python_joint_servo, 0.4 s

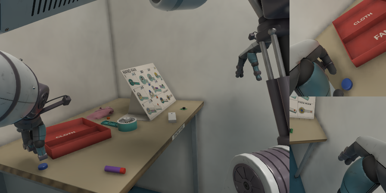R joints 11 34 10 138 32 -93 19, 496 -339 190, 0 0 -100, 100 0 0, 119, tips 21 -14 152, 30 130 154, 6 130 155. L joints -51 43 40 128 28 -46 47, 279 601 50, 1 0 -100, -87 -50 -1, 23, tips 24 -28 134, 25 -88 136, 9 -54 93. Torso joints 523. Base. Camera -432 378 358, 96 -20 -21, -22 -97 -8
right.servo_j([0.192, 0.601, 0.170, 2.407, 0.553, -1.619, 0.333])
right.gripper.move(0.119)
right.move_thumb(0.021, -0.014, 0.152)
right.move_index(0.030, 0.130, 0.154)
right.move_middle(0.006, 0.130, 0.155)
left.servo_j([-0.886, 0.757, 0.698, 2.236, 0.490, -0.807, 0.823])
left.gripper.move(0.023)
left.move_thumb(0.024, -0.028, 0.134)
left.move_index(0.025, -0.088, 0.136)
left.move_middle(0.009, -0.054, 0.093)
torso.move(0.523)
base.move(0.000, 0.000, 0.000)

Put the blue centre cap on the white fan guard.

right.servo_j([0.188, 0.600, 0.168, 2.405, 0.551, -1.618, 0.332])
left.servo_j([-0.889, 0.754, 0.696, 2.227, 0.490, -0.804, 0.820])
left.move_middle(0.009, -0.054, 0.092)
